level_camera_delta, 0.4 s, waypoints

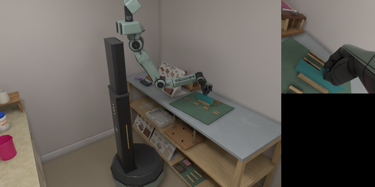R 573 954 1754, 6 100 4, 80 -7 60, 0, tips 20 48 148, 31 65 150, 8 65 149, -13 48 75. Base. Camera 1080, -2 47 88, 100 5 0

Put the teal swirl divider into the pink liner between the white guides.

R499481500500500500501t502514495i498492497m500493497r500501496 B500500500
